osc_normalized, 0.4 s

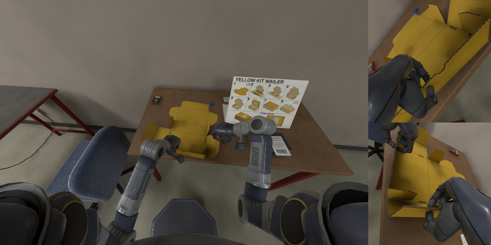R 427 -174 111, 1 3 -100, 61 79 3, 0, tips 15 34 108, 20 49 103, 6 46 65, -10 43 56, -22 42 51. L 405 48 45, 1 -1 -100, -89 46 -1, 0, tips 19 -37 105, 20 -53 106, 6 -45 63, -10 -43 56, -22 -42 51. Base. Head 0 52. Camera 106 -1 665, 62 0 -78, 0 -100 0

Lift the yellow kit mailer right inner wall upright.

[0.060, 0.269, 0.096, 0.000, 0.000, 0.000, 1.00, 0.000, 0.000, 0.000, 0.003, -0.007, -0.011, 0.000, 0.000, 0.000, 0.000, 0.000, 0.000, 0.000, 0.000, 0.000, 0.000, 0.000, 0.000, 0.000, 0.000, 0.000, 1.00, 0.000, 0.000, 0.000, 0.000, 0.000, 0.000, 0.000, 0.000, 0.000, 0.000, 0.000, 0.000, 0.000, 0.000, 0.000, 0.000, 0.000, 0.000, 0.000, 0.000]
